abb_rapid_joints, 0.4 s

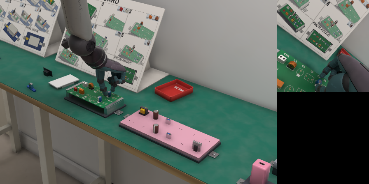R joints -30 65 5 106 -16 -28 -2, 435 313 55, 1 2 -100, 65 76 2, 8, tips 15 31 125, 15 63 125, 6 43 74, -10 40 66, -22 39 59. Torso joints 841. Camera 523 -934 726, 0 88 -48, 100 0 0
MoveAbsJ [-30.2,64.8,4.7,105.8,-16.0,-28.0,-2.2], vmax, fine, tool0;
g_MoveTo 7.6;
Set_thumb [15.1,30.5,124.5];
Set_index [15.3,62.8,125.3];
Set_middle [6.3,43.4,74.0];
Set_ring [-9.6,40.3,65.7];
Set_little [-21.6,39.3,58.9];
Set_torso [840.5];

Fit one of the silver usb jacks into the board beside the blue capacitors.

MoveAbsJ [-19.5,63.2,8.5,103.3,-27.3,-22.5,-0.6], vmax, fine, tool0;
g_MoveTo 4.4;
Set_thumb [15.1,33.0,124.7];
Set_index [15.1,61.6,125.7];
Set_middle [6.2,43.4,74.3];
Set_ring [-9.6,40.4,66.0];
Set_little [-21.6,39.3,59.8];
